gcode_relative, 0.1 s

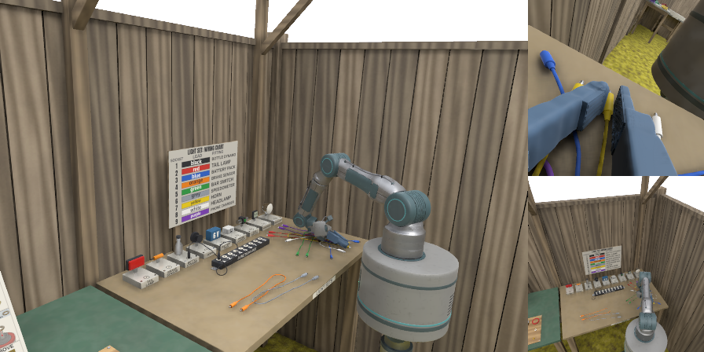R 338 -295 858, -93 -5 -35, -10 99 13, 11. Base. Camera -196 1503 1619, 48 -85 -23, -87 -50 5

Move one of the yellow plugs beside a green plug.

G91 G1 X1.0 Y-0.8 Z4.2 A0.0 B0.0 C0.0 S8.8
